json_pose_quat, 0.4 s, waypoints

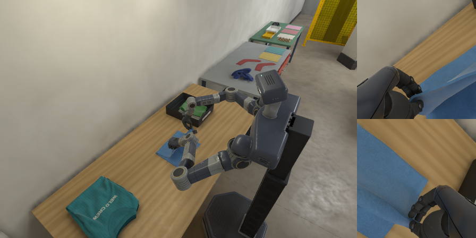R 554 -125 918, -50 0 -86, 86 0 -50, 1, tips 14 40 123, 24 55 125, 6 56 125, -10 43 56, -22 42 51. L 540 118 921, 18 0 -98, -98 0 -18, 0, tips 15 -42 122, 23 -57 125, 6 -55 124, -10 -43 56, -22 -42 51. Base. Camera -24 888 1987, 43 -63 -64, -83 -56 0
{"right": {"position": [0.554, -0.125, 0.918], "rotation": [0.185, -0.683, -0.683, 0.183], "gripper": 0.001, "thumb": [0.014, 0.040, 0.123], "index": [0.024, 0.055, 0.125], "middle": [0.006, 0.056, 0.125], "ring": [-0.010, 0.043, 0.056], "little": [-0.022, 0.042, 0.051]}, "left": {"position": [0.540, 0.118, 0.921], "rotation": [0.064, -0.704, 0.705, -0.065], "gripper": 0.000, "thumb": [0.015, -0.042, 0.122], "index": [0.023, -0.057, 0.125], "middle": [0.006, -0.055, 0.124], "ring": [-0.010, -0.043, 0.056], "little": [-0.022, -0.042, 0.051]}, "base": [0.000, 0.000, 0.000]}

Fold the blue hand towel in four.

{"right": {"position": [0.535, -0.117, 0.902], "rotation": [0.200, -0.672, -0.682, 0.207], "gripper": 0.000, "thumb": [0.017, 0.057, 0.116], "index": [0.022, 0.046, 0.121], "middle": [0.006, 0.048, 0.121], "little": [-0.021, 0.042, 0.051]}, "left": {"position": [0.527, 0.126, 0.902], "rotation": [0.083, -0.707, 0.698, -0.082], "thumb": [0.017, -0.053, 0.118], "index": [0.022, -0.051, 0.122], "middle": [0.006, -0.049, 0.122], "ring": [-0.010, -0.044, 0.056], "little": [-0.021, -0.041, 0.051]}}
